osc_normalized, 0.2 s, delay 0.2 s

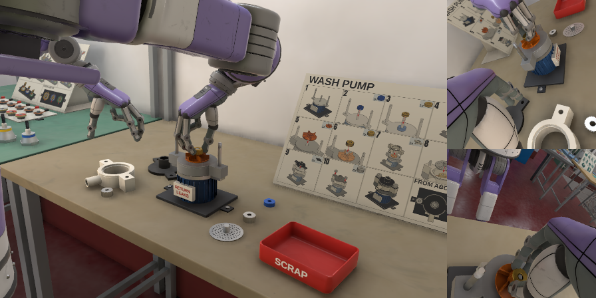R 470 -1 127, 1 1 -100, -84 55 0, 14, tips 16 32 124, 24 61 125, 6 63 125, -10 42 56. L 419 222 122, 0 1 -100, -58 82 1, 96, tips 15 10 123, 23 -104 125, 6 -104 125, -10 -40 66. Base. Camera -167 -525 416, 77 55 -33, 59 -81 3

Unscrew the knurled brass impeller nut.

[0.000, 0.000, 0.000, 0.000, 0.000, 0.000, 1.00, 0.000, 0.000, 0.000, 0.000, 0.000, 0.000, 0.000, 0.000, 0.000, 0.000, 0.000, 0.000, 0.000, 0.000, 0.000, 0.000, 0.000, 0.000, -1.00, 0.000, 0.000, 0.000, 0.000, 0.000, 0.000, 0.000, 0.000, 0.000, 0.000, 0.000, 0.000, 0.000, 0.000, 0.000]
